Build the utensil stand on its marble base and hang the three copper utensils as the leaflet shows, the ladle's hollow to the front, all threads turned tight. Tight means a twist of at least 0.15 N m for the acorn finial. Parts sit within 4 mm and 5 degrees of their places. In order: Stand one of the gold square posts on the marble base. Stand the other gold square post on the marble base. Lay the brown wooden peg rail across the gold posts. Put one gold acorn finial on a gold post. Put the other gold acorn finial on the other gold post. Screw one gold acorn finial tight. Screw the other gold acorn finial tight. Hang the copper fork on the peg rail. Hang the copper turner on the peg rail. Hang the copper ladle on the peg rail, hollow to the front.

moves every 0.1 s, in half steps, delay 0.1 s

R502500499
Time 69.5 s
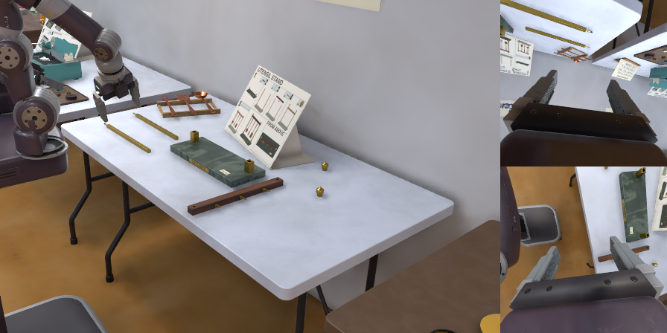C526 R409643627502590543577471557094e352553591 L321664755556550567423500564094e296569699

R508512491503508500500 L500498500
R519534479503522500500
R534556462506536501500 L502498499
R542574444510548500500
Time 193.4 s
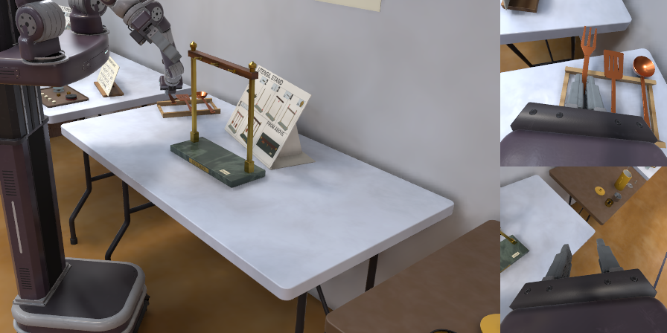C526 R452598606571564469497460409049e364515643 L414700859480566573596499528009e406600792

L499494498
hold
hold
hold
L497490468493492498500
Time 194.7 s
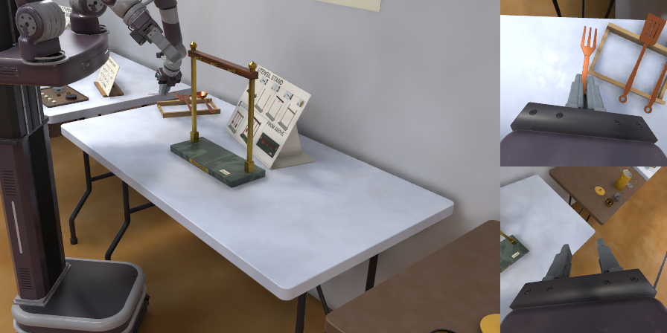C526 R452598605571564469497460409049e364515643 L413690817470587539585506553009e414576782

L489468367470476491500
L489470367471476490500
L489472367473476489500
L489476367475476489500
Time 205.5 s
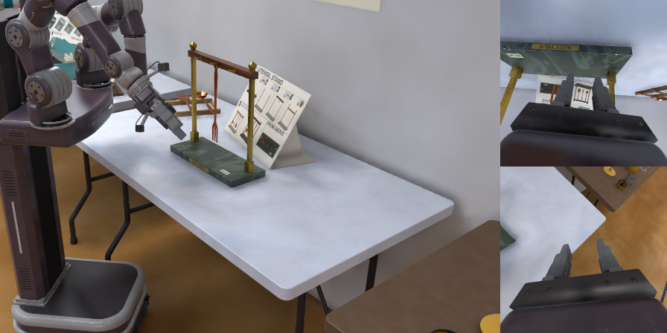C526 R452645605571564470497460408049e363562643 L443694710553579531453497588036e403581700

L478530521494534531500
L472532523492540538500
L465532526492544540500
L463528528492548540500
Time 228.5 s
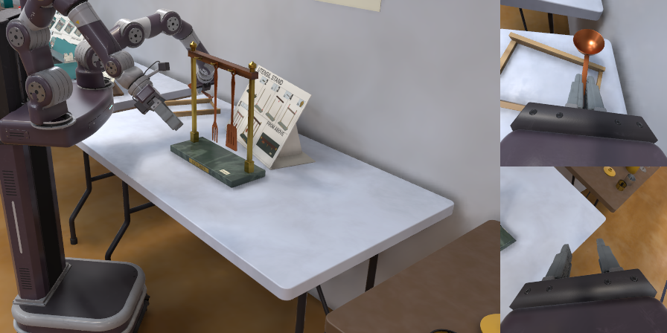C526 R452645606571564469497460409049e363562643 L448697856484569571587476543009e421604785

Re500500500 L447484391500462466500e494434455
L444482391503462466500e495436453
L441480391503462466500
L440478389502462465500
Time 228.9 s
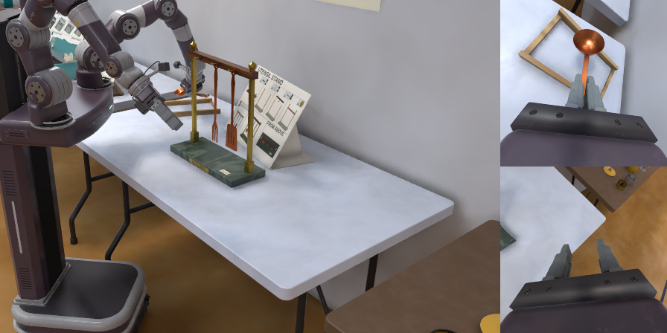C526 R452645605571564469497460409049e364562643 L438695833486572568564455562009e420590775

L437474389501462463500
L437472392499464464500
L438470393496464464500
L442468395495464463500
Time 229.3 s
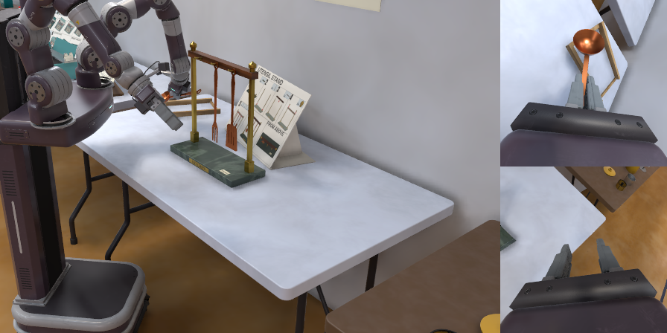C526 R452645605571564469497460409049e364562643 L427690810489575565532441574009e414579762

L449462397494464464500
L460460401492464465500
L475458404490462466500
L491462407490462469500
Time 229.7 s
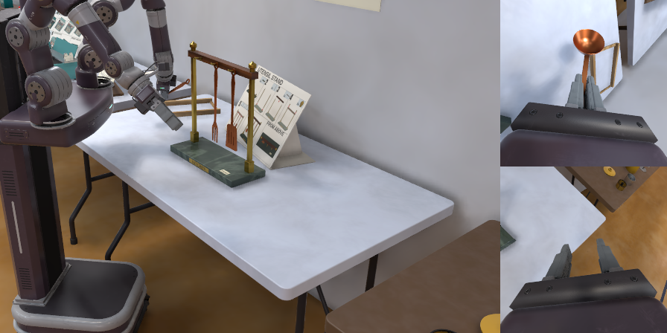C526 R452645605571564469497460409049e364562643 L419683790494580560500440580009e405570751

L499470408489460470500
L501478406489460470500e454480457
Re503496497 L497488396487462469500e453486458
L497492386486466467500
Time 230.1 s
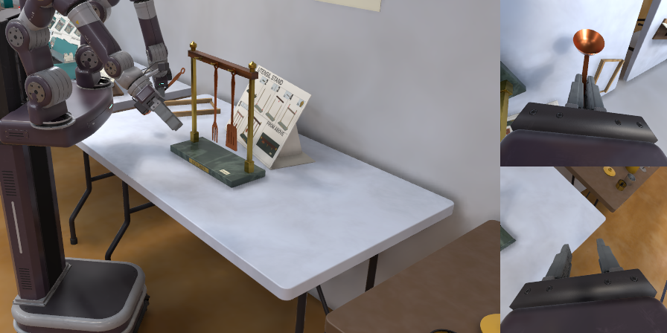C526 R452645605571564469497460409049e364562643 L418676768498585552461451578009e392563737

L511486382486478465500
L528478383487490462500
L549468387487498459500
L564460395487502459500
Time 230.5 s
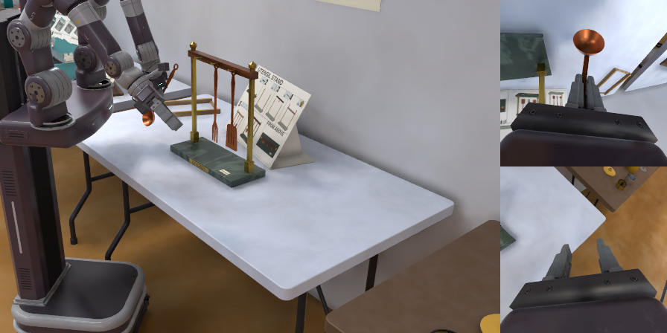C526 R452645605571564469497460409049e364562642 L423672743516588545440472575009e383561730

L576458404490504459500
L581462410493506459500
L579470430495504465500
L571480454497504471500
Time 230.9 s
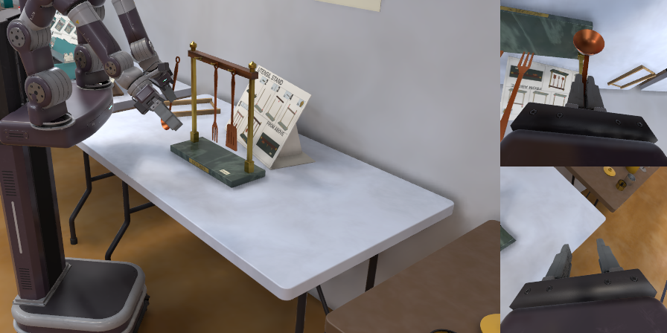C526 R452645605571564470497460409049e364562642 L439664723541582540437494577009e382562725

L558492486499502483500
L543500508
L524500514
L510500510500502497500
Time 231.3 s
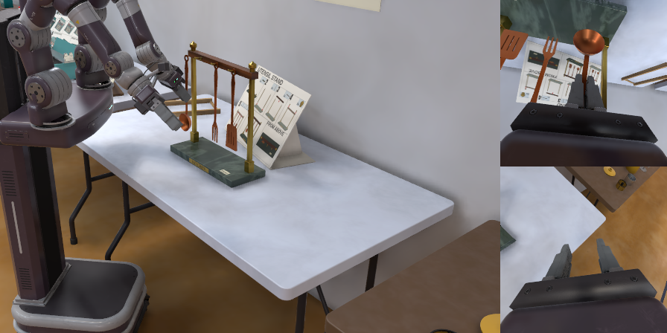C526 R452645605571564470497460409049e364562642 L449663721549578539437501578009e386564723

hold
hold
hold
hold
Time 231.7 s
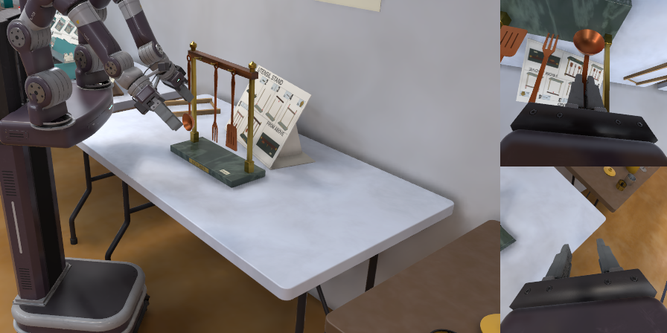C526 R452645605571564470497460409049e364562642 L451663722550577539438501578009e386565724

hold
hold
hold
L498500504
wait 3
L507496505
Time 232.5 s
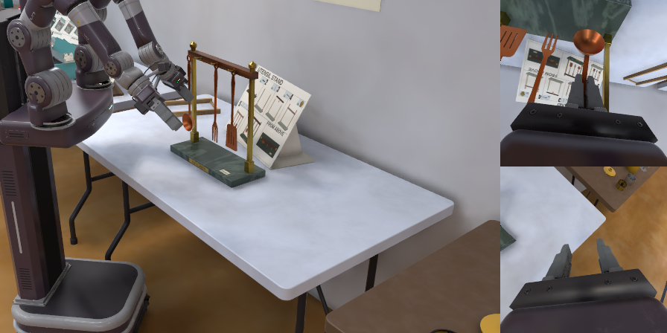C526 R452645605571564470497460409049e364562642 L451663722550577539438501578009e386565724

L516496510499498498500
L519498513
L517498514
L518500516
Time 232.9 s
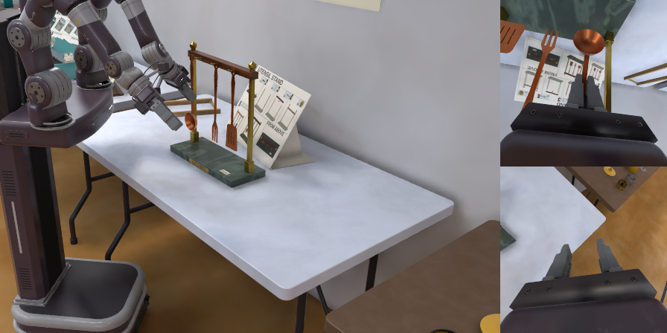C526 R452645605571564470497460409049e364562642 L454663724550577539437502578009e388565725

L518504516
L516508516
L512506511
L509504508
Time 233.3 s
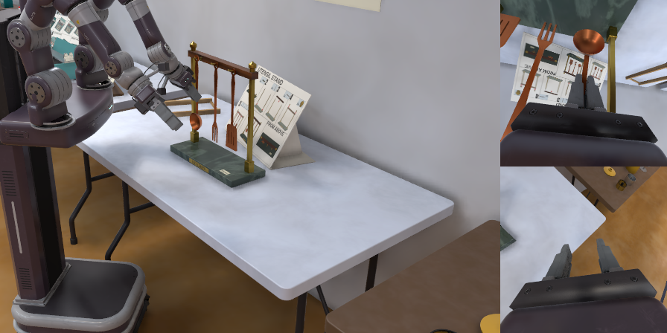C526 R452645605571564470497460409049e364562642 L457664727550577539437502578009e391566725

L505502506
L504500505
hold
hold
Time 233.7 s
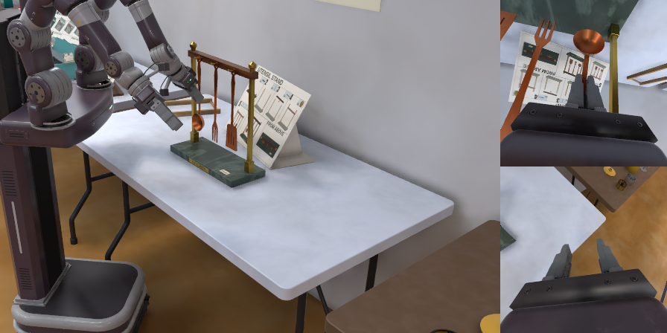C526 R452645605571564470497460409049e364562642 L459665729550577539437502578009e392567725

L498498501
hold
hold
L498498501500500500536
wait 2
